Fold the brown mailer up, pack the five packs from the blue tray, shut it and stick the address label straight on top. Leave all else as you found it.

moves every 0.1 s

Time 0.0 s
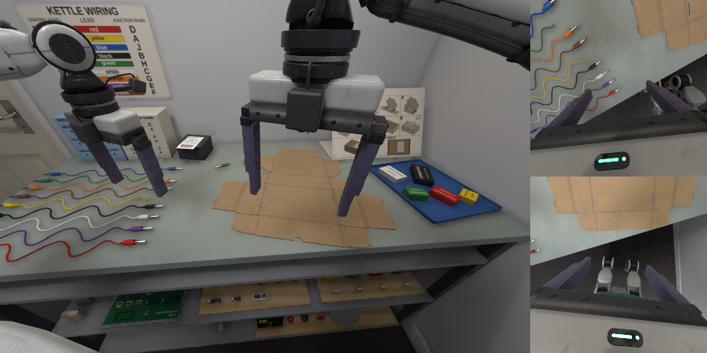C537 R512549305500600500594500466128e576504272 L425568334500600500594500466128e377508277 E520537

hold
R500498500 L500498500
R500492500e500492500 L500492500e500492500
R500484500e500483500 L500484500e500483500
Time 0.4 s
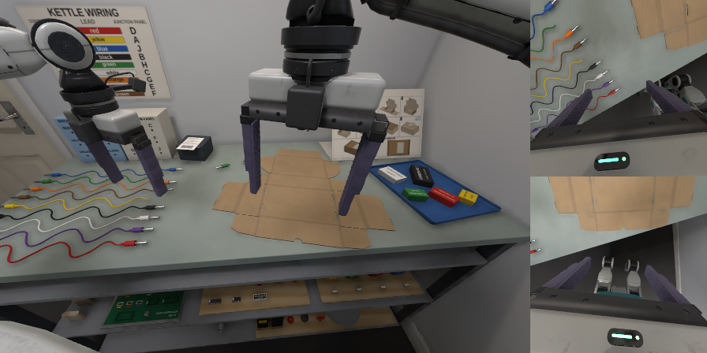C537 R512549305500600500594500466128e575505271 L425567334500600500594500466128e377509277 E520537

R500477500e500478500 L500477500e500478500
R500473500e499476499 L500473500e501476500
R500475500e499477499 L500475500e501477500
R500479500e500480500 L500479500e500479500
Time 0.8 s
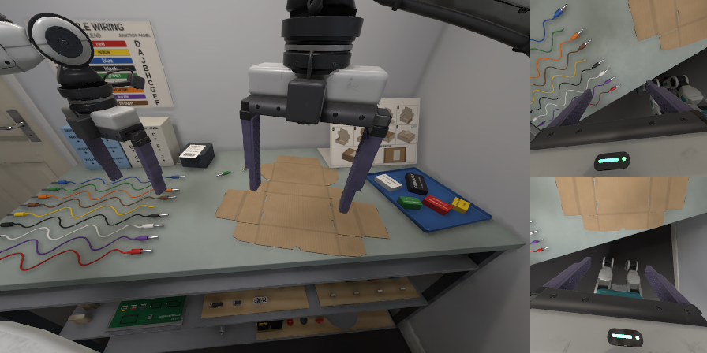C537 R512547305500600500594500466128e575504271 L425566334500600500594500466128e377508277 E520537

R500480500e500480500 L500480500e500480500
R500481500e500480500 L500481500e500480500
R500481500e500480500 L500481500e500480500
R500481500e501481500 L500481500e500480500
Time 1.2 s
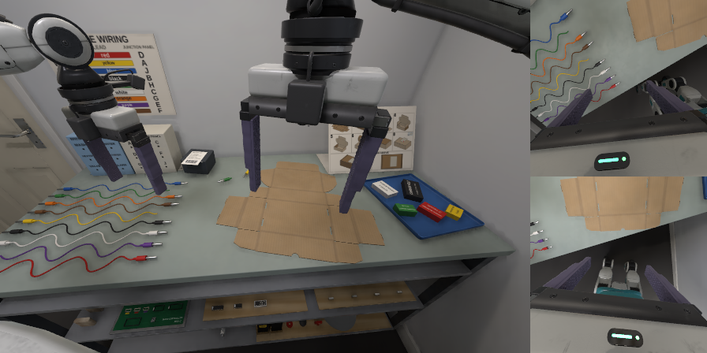C537 R512547305500600500594500466128e575504271 L425566334500600500594500466128e377508277 E520537

R500485500e501482501 L500485500e499482500
R500492500e502489501 L500492500e499489501
hold
hold
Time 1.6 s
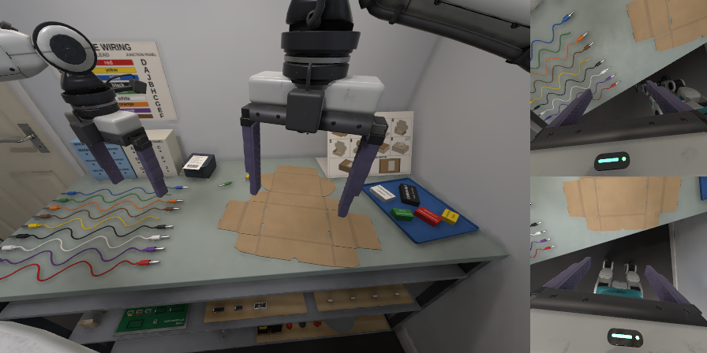C537 R512549305500600500594500466128e576504272 L425568334500600500594500466128e377508277 E520537

hold
hold
hold
R499500500
R497501499499501502500
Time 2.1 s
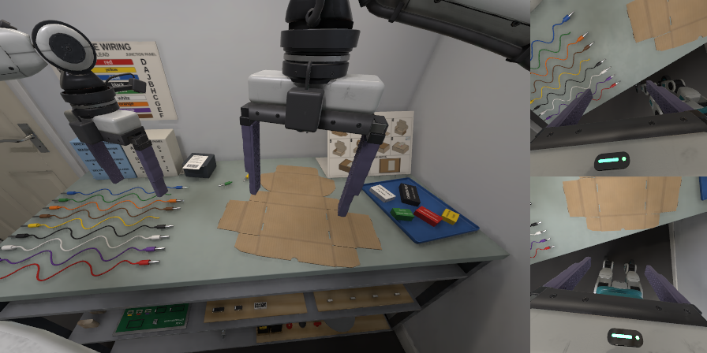C537 R512549305499600500594501466128e575504272 L425568334500600500594500466128e377508277 E520537

R492502496498503504500
R488503494497504507500e503501500
R482503492495506509500e505500498
R478503489493508512500e506502499
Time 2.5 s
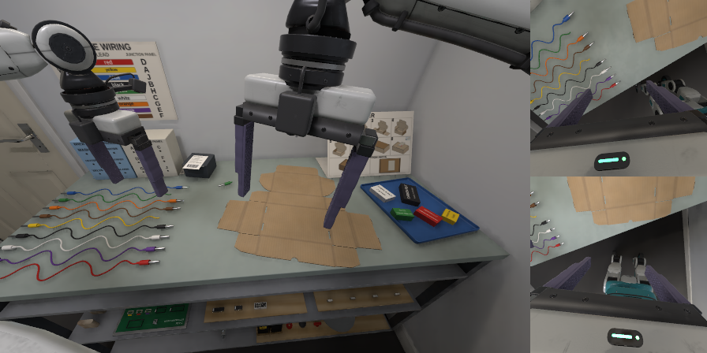C537 R505550302488599494591509459128e577505272 L425568334500600500594500466128e377508277 E520537

R473502487491510514500e507505500
R469499485488513516500e508506500
R465495484486515518500e509507500
R463490483483517519500e510508500
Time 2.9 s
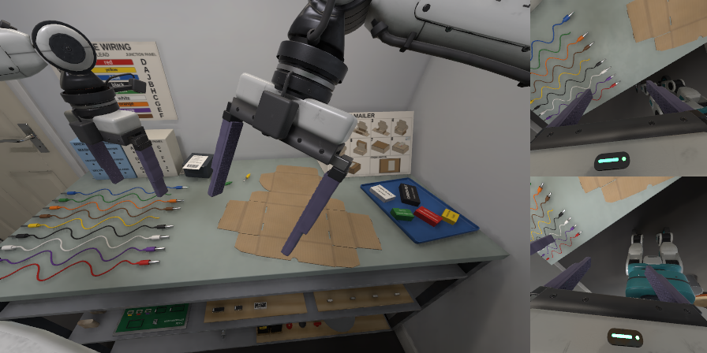C537 R491549295462591482576520439128e580507272 L425568334500600500594500466128e377508277 E520537

R461484484479520520500e512509499
R460477486475523522500e513510499
R461470491471525522500e514511498
R465463498467527522500e514511498
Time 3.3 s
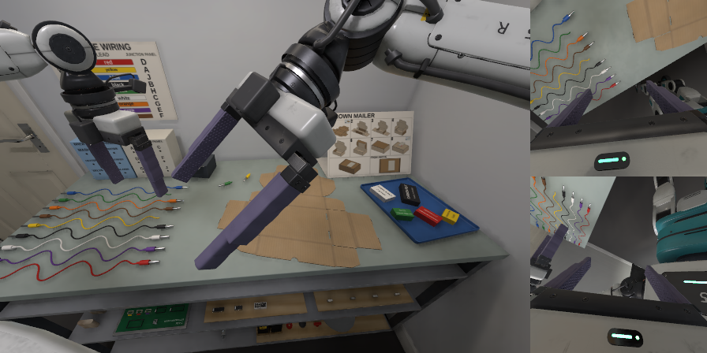C537 R474538290428563471544508410128e585510271 L425568334500600500594500466128e377508277 E520537

R469457507462528521500e514512498
R475454518458530521500e514513498
R482454530454531521500e515514497
R492459543449531521500e516515496
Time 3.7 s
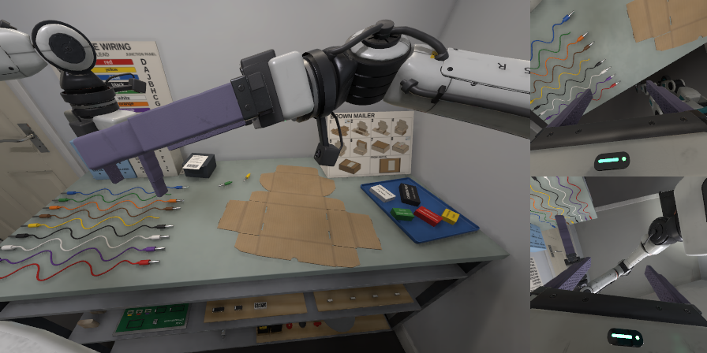C537 R464519300404520483506453412128e590515270 L425567334500600500594500466128e377508277 E520537

R503467556446531520500e515514496
R514480567443531520500e516515495
R525495573441530520500e515516495
R535515576439530520500e515516494
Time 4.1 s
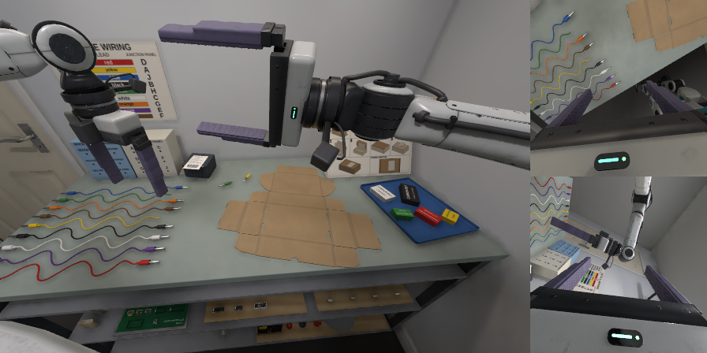C537 R472513329403493525502402480128e597521268 L425568335500600500594500466128e377508277 E520537

R541532571439530520500
R541539559440529520500
R535533542444526521500
R531530529448525521500e503497497
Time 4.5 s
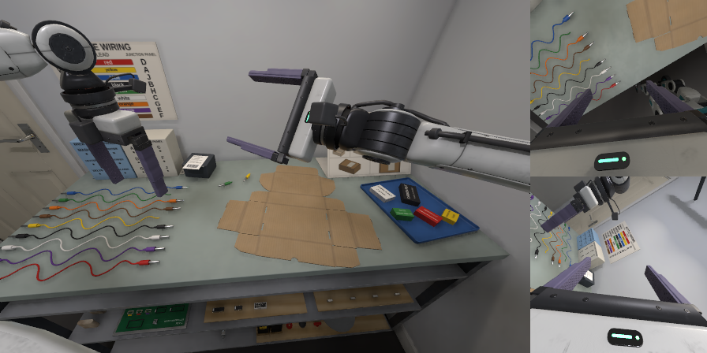C537 R488528352423506563539426555128e601526266 L425568334500600500594500466128e377508277 E520537

R534537521450526519500e503492496
R538547512452528518500e504495496
R541555502454529516500e504497496
R544562492456529512500e504498496
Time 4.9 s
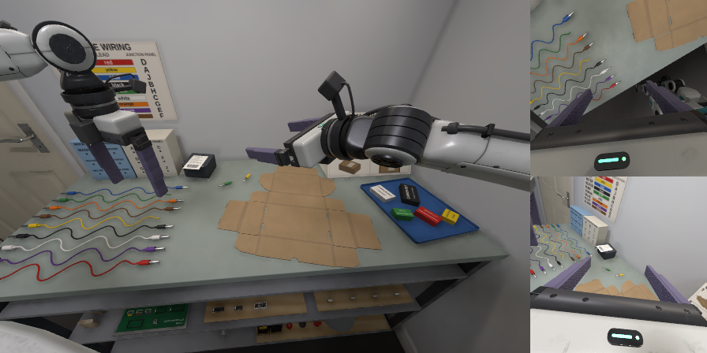C537 R505550356447540575578488562128e603524264 L425568334500600500594500466128e377508277 E520537

R547566482458529508500e505498495
R548566472460529505500e506500495
R547561464463528503500e506500495
R543555457466526501500
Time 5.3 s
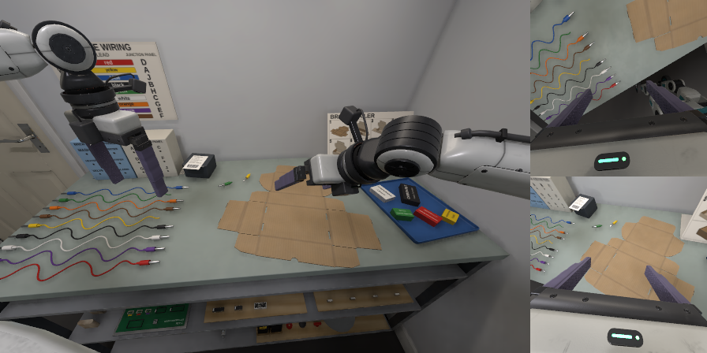C537 R526577342471577557596521520128e606525261 L425568335500600500594500466128e377508277 E520537

R539547453468524499500
R535538451471522497500
R531530452474519496500
R527522455477517496500
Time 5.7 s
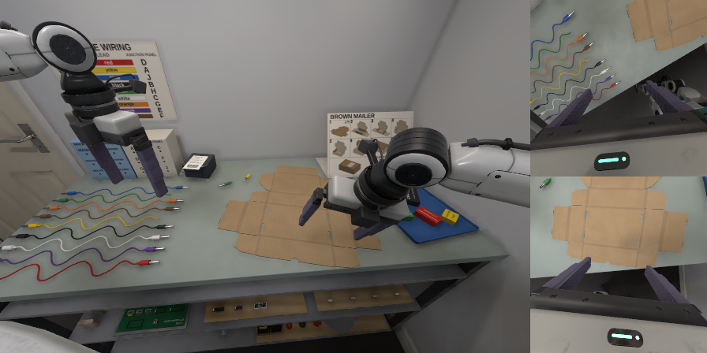C537 R540593321488595527596518480128e609526259 L425568334500600500594500466128e377508277 E520537

R523516459480515495500
R519511464483512495500
R516508470487510496500
R512505476490508496500
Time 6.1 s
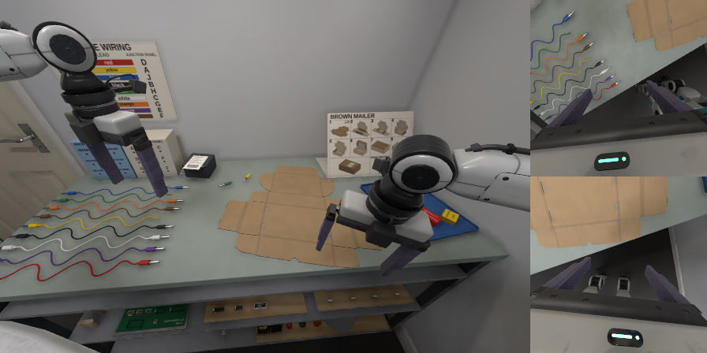C537 R548597306498600506592505460128e610526258 L425568334500600500594500466128e377508277 E520537

R509503483492505497500
R505501490495502498500
hold
R500500499499500500500
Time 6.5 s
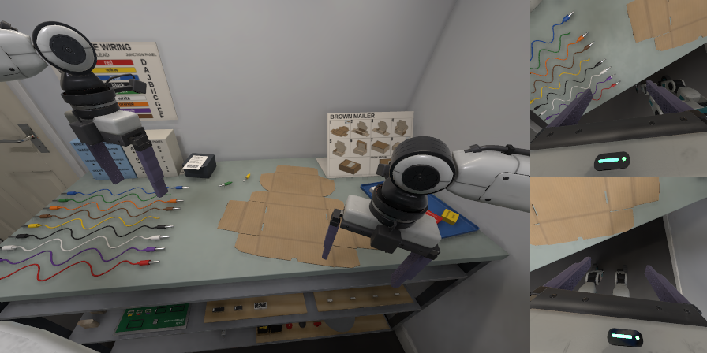C537 R550598302500600500590500457128e610526258 L425568334500600500594500466128e377508277 E520537

hold
hold
hold
L499500500
L498501499500499499500
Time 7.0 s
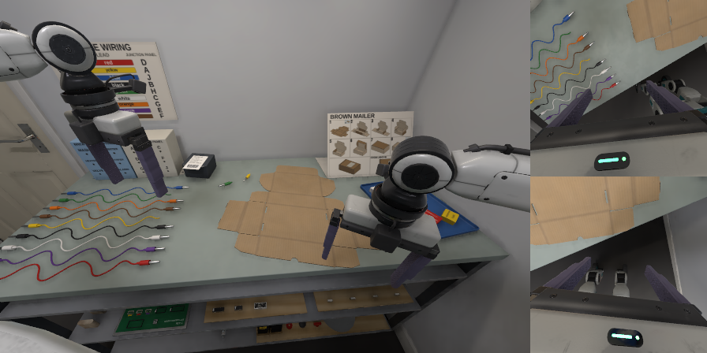C537 R550598302500600500590500457128e610526258 L425568334500600500594500466128e377508277 E520537

L496503498499498499500
L494504498499498499500e497504496
L492505498499497498500e496504494
L491507497498496497500e494507493
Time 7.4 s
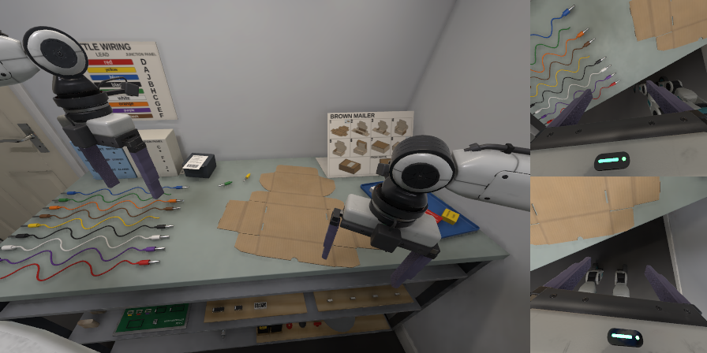C537 R550598302500600500590500457128e610526258 L422569334502600499595497469128e375510275 E520537

L491509496498496497500e493511494
L491511495498496497500e493513494
L493512494497496496500e493515495
L494514493496496495500e493517495
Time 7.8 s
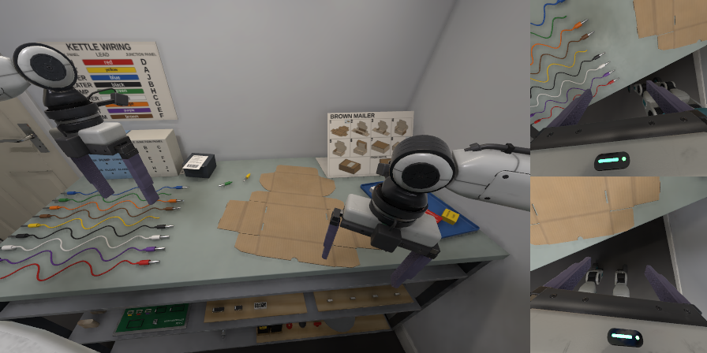C537 R550598302500600500590500457128e610526258 L418575331509599495597490476128e372516272 E520537

L496517493496496495500
L500518494496497495500
L504519494495499495500e496520501
L507520494495499494500e497525504
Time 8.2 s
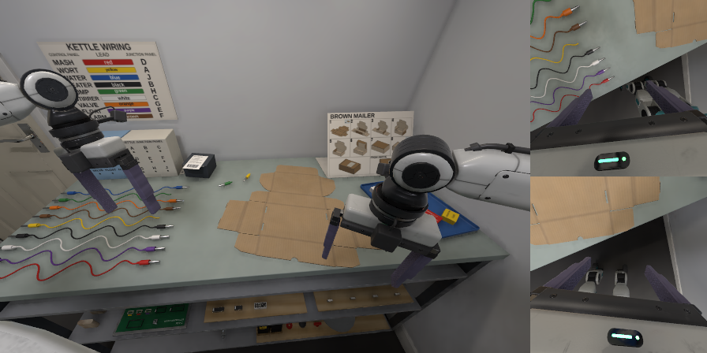C537 R550598302500600500590500457128e610526258 L419583328518598489596480481128e369525271 E520537

L511521495496500494500e498526505
L515520497496501495500e501523509
L519519499496502496500e503523512
L522519502497502496500e505522513
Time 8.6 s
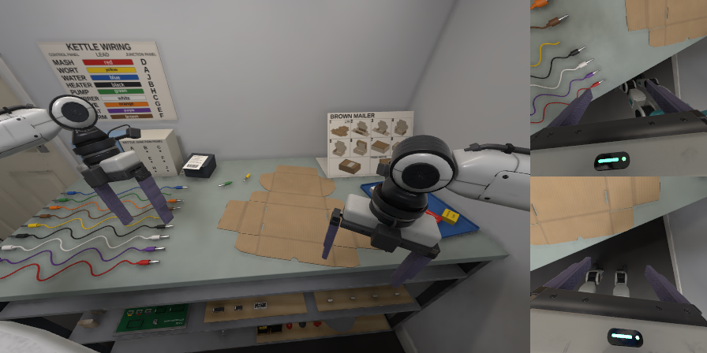C537 R550598302500600500590500457128e610526258 L426591327525595483594471480128e369535275 E520537

Re500499499 L525517505498502496500e507519516
Re499499500 L527515507499503497500e509514519
L529513509501504499500e511511521
L529511509502504500500e512508521
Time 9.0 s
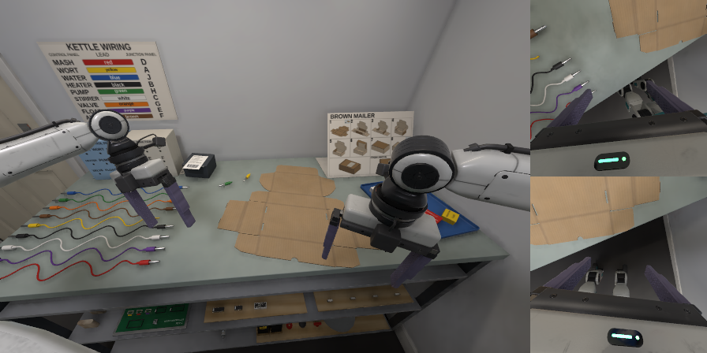C537 R550598302500600500590500457128e610525258 L438598331528594480592468476128e374542283 E520537

L528509509502504501500e514502523
L526507511503505502500e515498523
L524505511503505503500e515495522
L521503510504504504500e514492519
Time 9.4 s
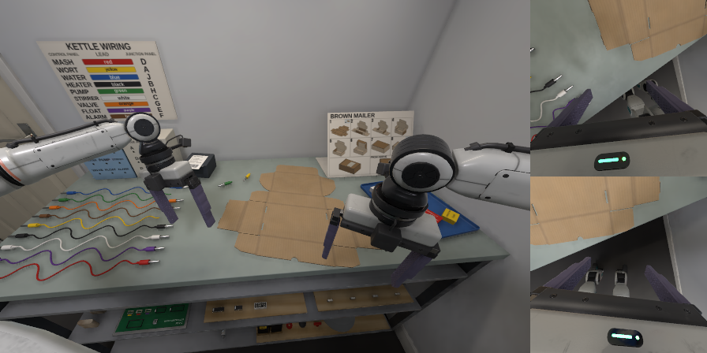C537 R550597302500600500590500457128e610525258 L449600335522596482591473468128e380542293 E520537

L518501511505504504500e514492517
Re500499500 L514500511505504505500e514489516
Re500500500 L511500511505504506500e514486514
L509498512505503506500e513485512
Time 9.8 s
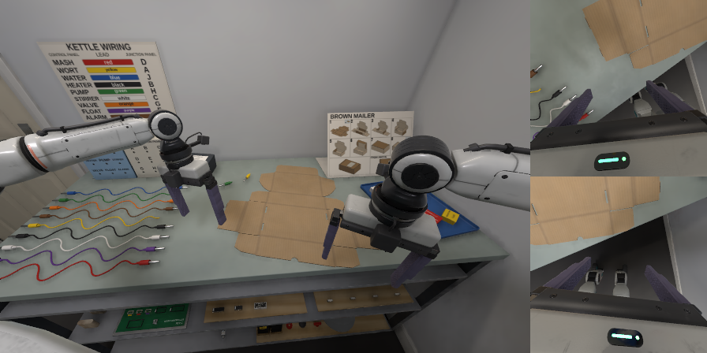C537 R550598302500600500590500457128e610525258 L455601340513598488591483461128e387537300 E520537

L506497511505502506500e510485509
L503496510505502505500e509486507
L502496510505502505500e507486505
L501496510505502505500e508486505
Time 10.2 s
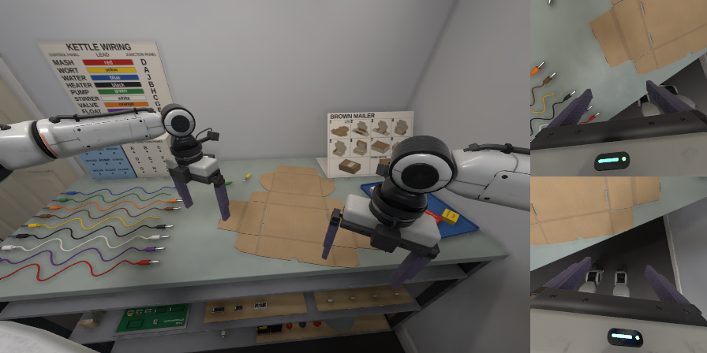C537 R550598302500600500590500457128e610525258 L456599345505600496590494458128e391531304 E520537

L500496508504501504500e507488504
L499497506503500503500e504492502
L499498505502500502500e504493502
L500498503e502496501
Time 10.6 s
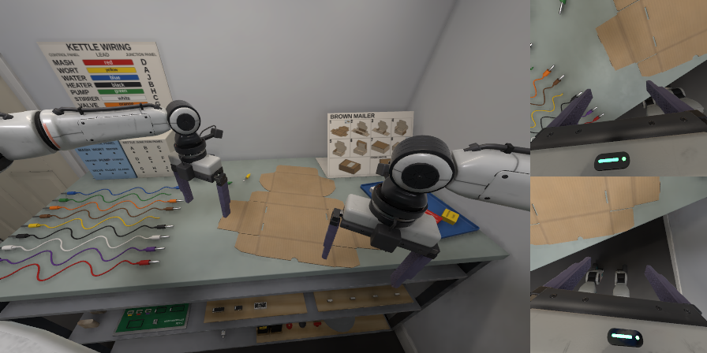C537 R550598302500600500590500457128e610525258 L456598347501600499590499457128e394527306 E520537

L500499501501500501500
hold
hold
hold
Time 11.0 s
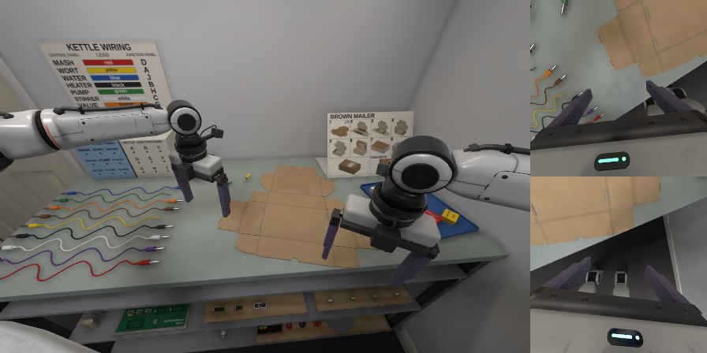C537 R550598302500600500590500457128e610525258 L456598348500600500590500457128e394527306 E520537

B496500496
B485500484
B471501469
R501499497 L501498498 B458502455
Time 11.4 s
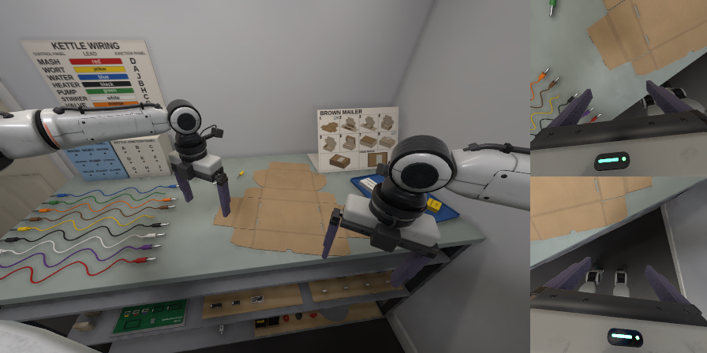C537 R550598302500600499590500457128e610525262 L456598347500600500590500457128e393526306 E520537

R501499497501501500500 B449502445
L500499499500501500500 B443503438
L500500500 B441504436
L500500500 B442504438
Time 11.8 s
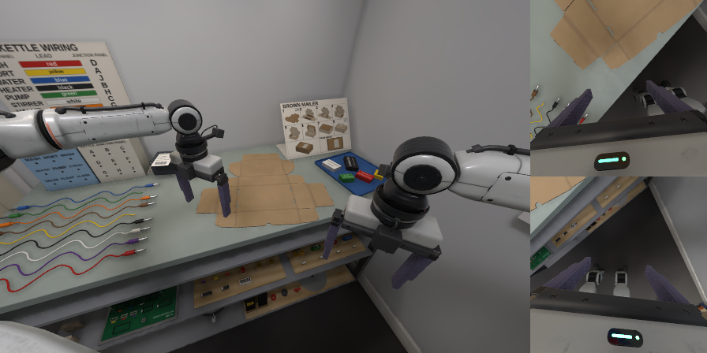C537 R550598302500600500590500456128e611525263 L456598348500600500590500456128e393526307 E520537

B448503443
B457502453
B469501466
L499501502 B483500481
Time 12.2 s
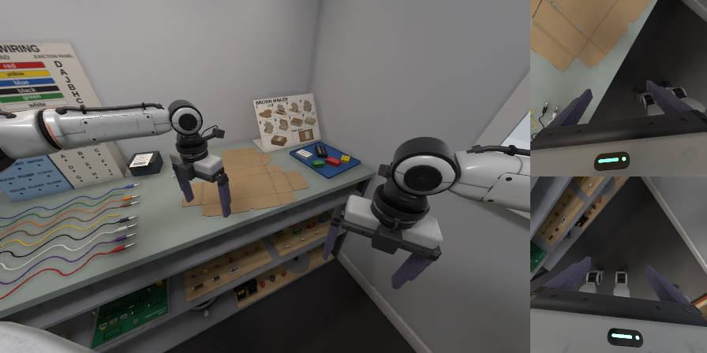C536 R550598302500600501590501456128e611525260 L457598348500600500590500456128e394527307 E520537

R499501502 B498500492
R499501503 L499501501 B511500491
B522500480
R501501501 L501501501 B533499468
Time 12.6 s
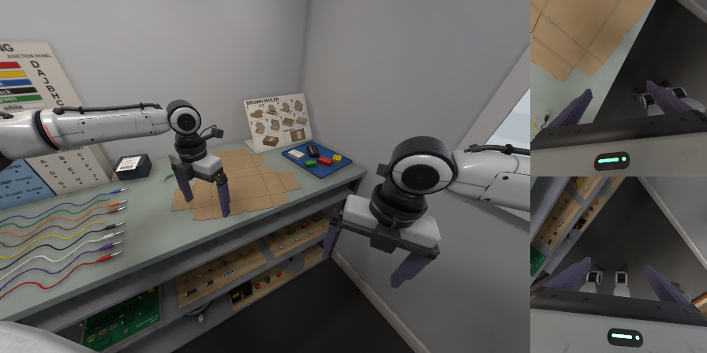C536 R550598302500600500590500456128e610525258 L456598348500600500590500456128e392527303 E520537

R502501500 B542498458
L502501502 B551497450
B557497443
R501500500 B562497439
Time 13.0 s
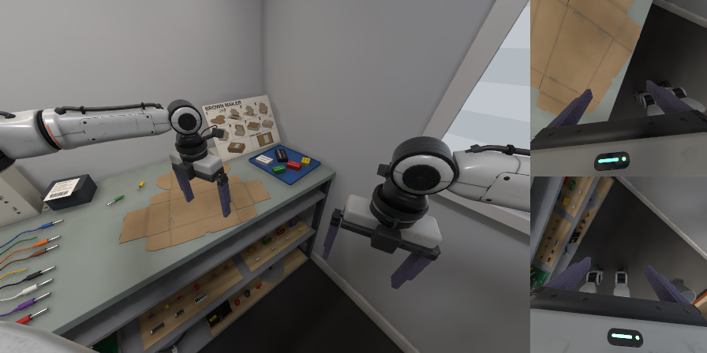C537 R550598302500600500590500456128e611525258 L456598348500600500590500456128e394527306 E520537

B564496436
B564496436
B562496438
B558497443
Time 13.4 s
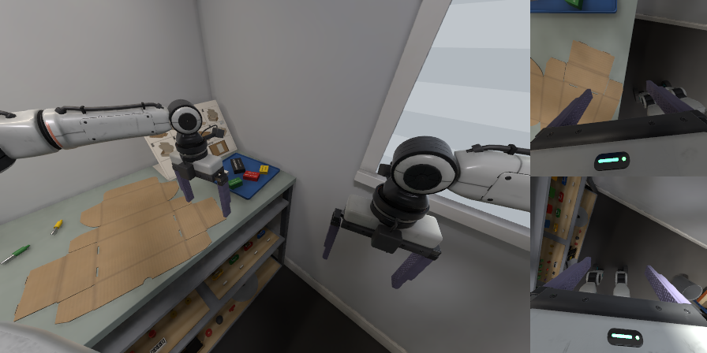C537 R550598302500600500590500456128e609525257 L456598348500600500590500456128e391526301 E520537

B552497449
B543498457
B534499466
B523500477
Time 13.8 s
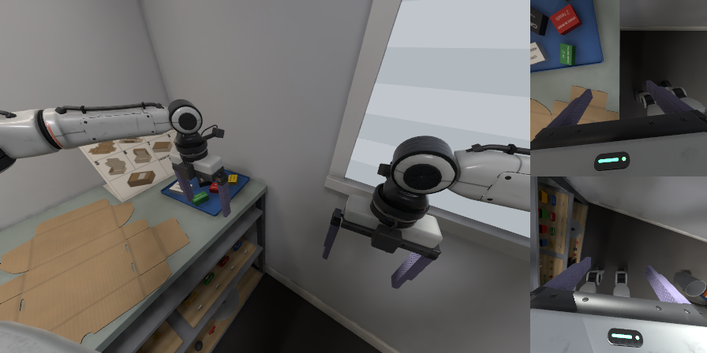C537 R550598302500600500590500456128e610525257 L456598348500600499590500456128e393526304 E520537

B511500488
R498499500 L498499498 B503500499
R499499499 L498499498 B500500509
B501500518
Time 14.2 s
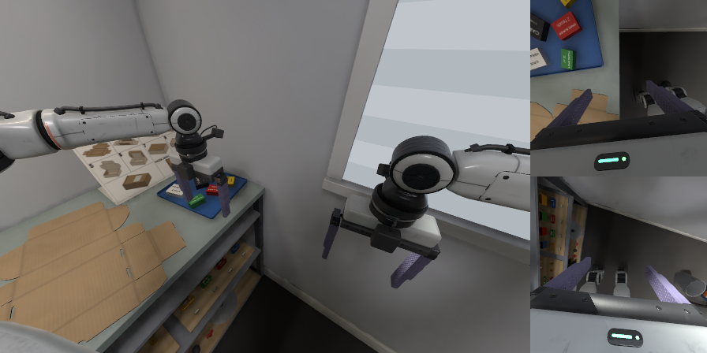C536 R550598302500600500590500456128e611525257 L456598348500600500590500456128e395527307 E520537

B503500526
R499501501500499500500 L499500500500499500500 B505500533
B506500541
B506500548
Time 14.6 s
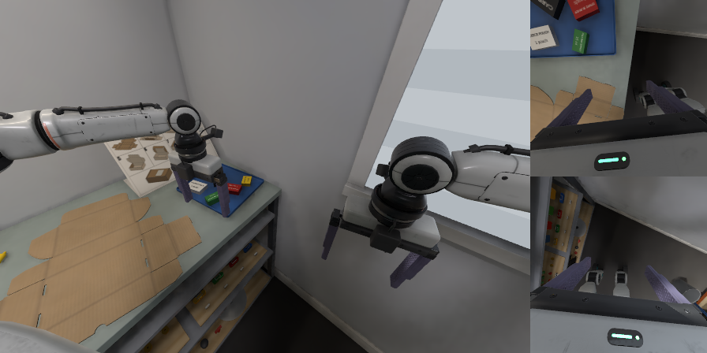C537 R550598302500600500590500457128e611526255 L456598347500600500590500457128e395527307 E520537

B507501555
B507501561
L499501500 B508500566
B508500571
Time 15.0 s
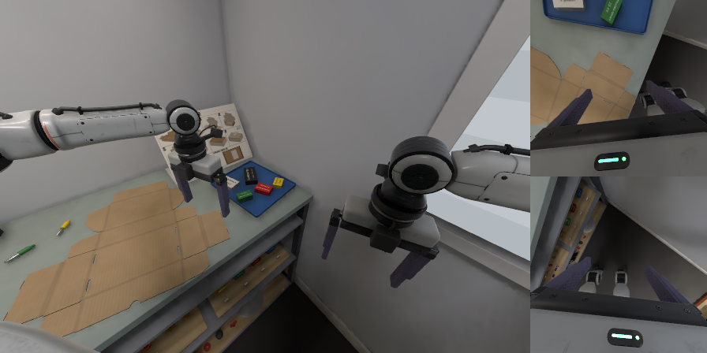C537 R550598302500600500590500457128e611525254 L456598347500600500590500457128e396527308 E520537

R500499500 B509501575
B509501578
L499500500 B509501580
B509500582
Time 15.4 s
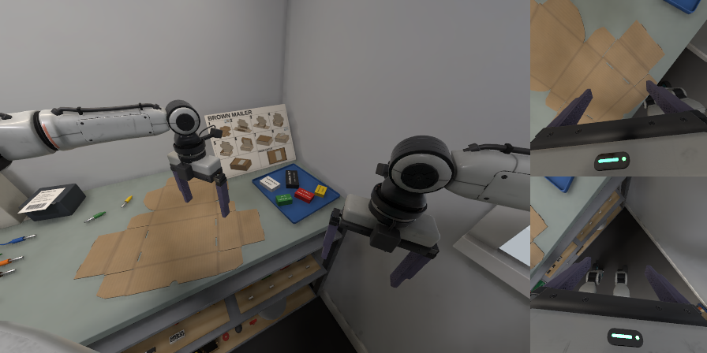C537 R550598302500600500590500457128e611525254 L455598347500600500590500457128e396527308 E520537

B510500582
B510501581
B510501580
R499500500 B509501578
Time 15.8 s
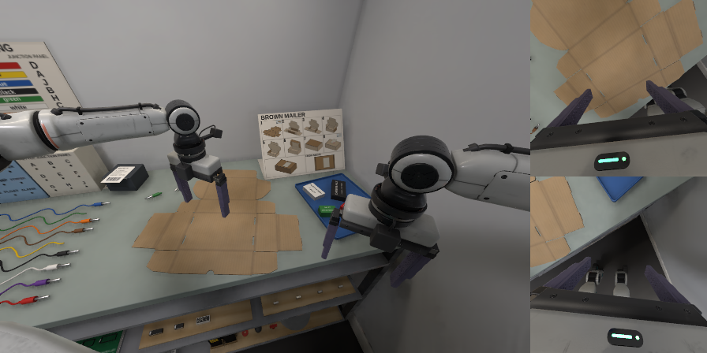C537 R550598302500600500590500457128e611525254 L455598347500600500590500457128e396527308 E520537

B508501575
B508500570
B508500565
L501500500 B507500560
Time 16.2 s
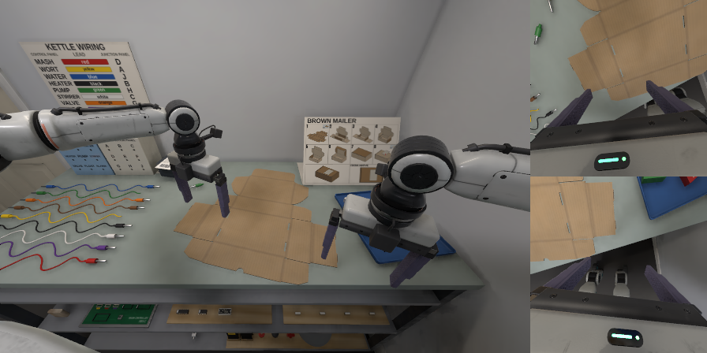C537 R550598302500600500590500457128e611525255 L455598347500600500590500457128e395527307 E520537

B506501555
B505500548
R501500500 L500500500 B505500540
B504500532
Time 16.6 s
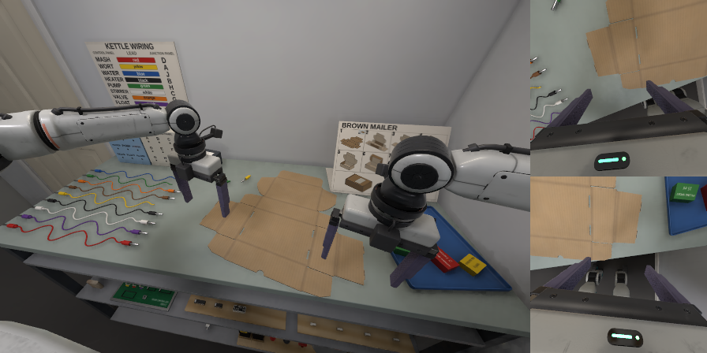C537 R550598303500600500590500457128e611525256 L456598347500600500590500457128e394527307 E520537

L501500500 B503500525
R500500499 L501500500 B502500516
B501500508
hold
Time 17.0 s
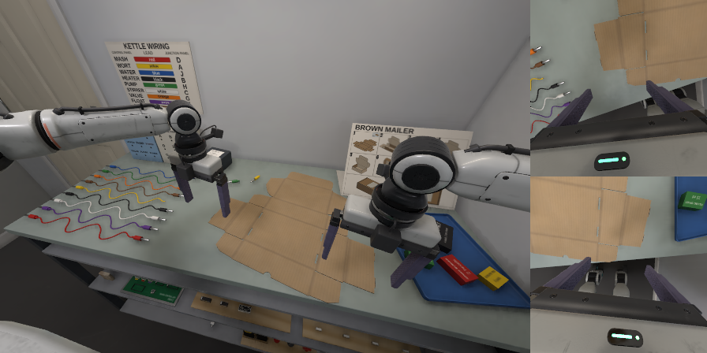C537 R550598302500600500590500457128e610525257 L456598347500600500590500457128e394527306 E520537

hold
R500500500 L500500500
hold
hold
R501512499500500500460 L500512499500500500460
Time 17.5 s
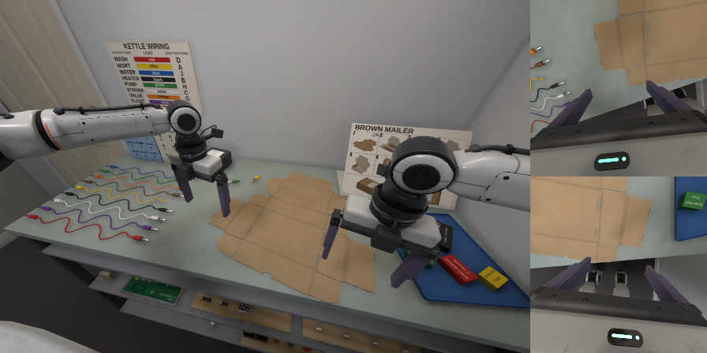C537 R550598302500600500590500457128e611525258 L456598348500600500590500457128e394527306 E520537

R502524498500500500460 L501524498500500500460
R502529498500500500460 L501530498500500500460
R502528498 L501529498
R502528498 L501528497500500500460
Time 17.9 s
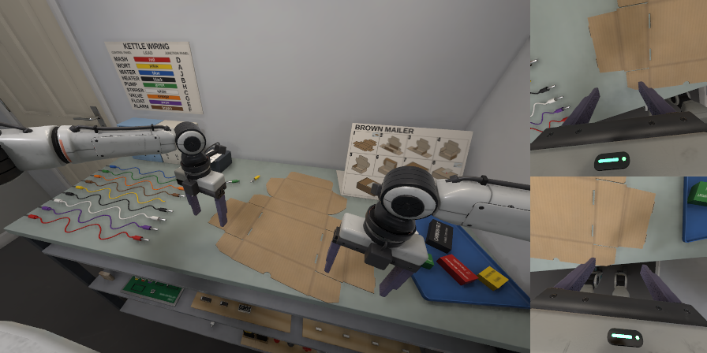C537 R551611301500600500590500457096e611531258 L456611346499600500590500457081e394531307 E520537

R503528498500500500460 L501528498500500500460
R503529498500500500460 L501529498500500499460
R503529498500500500460e500511500 L501529498500499499460e502507502
R502528498500500500460 L500528498501499500467e504505503
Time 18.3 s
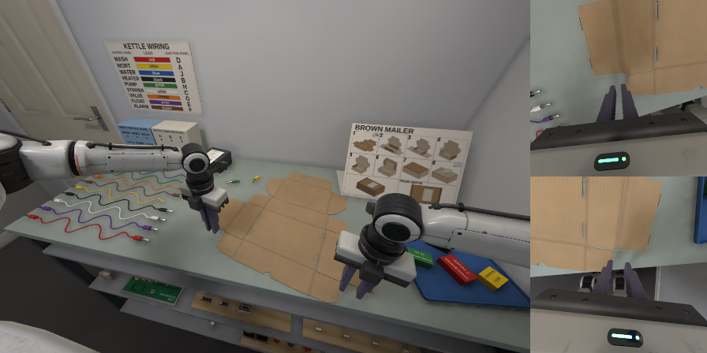C537 R553623301500600500590500457017e612537258 L457624346500600500591500458003e395535308 E520537

R502526498500499500472 L501526498
R501520498 L501520499
R500512500 L500513500
R497506501 L502506499
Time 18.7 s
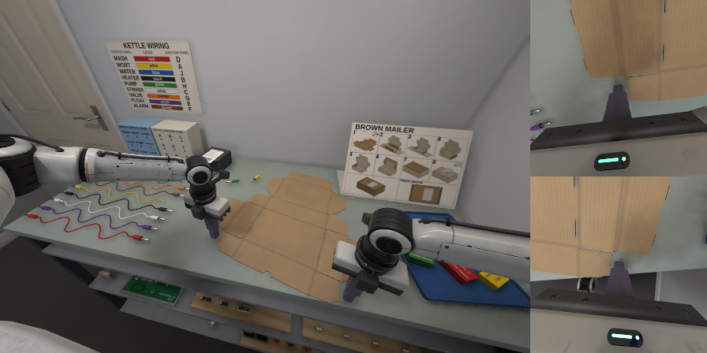C537 R553630300500600500591500458000e611542258 L457630345500600500591500458000e397537309 E520537

R495502503 L505503497
R491502504 L508503495
R490502505 L510502495
R492501504 L508501496
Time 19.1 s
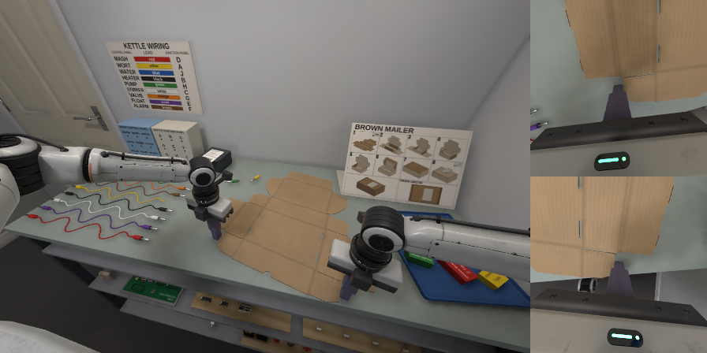C536 R550630301501600499591499458000e609542260 L459630344499600501591501458000e398537310 E520537

R495499503 L505499498
R496493502 L504493498
R495485503 L505486497
R491478504e498486503 L508479495
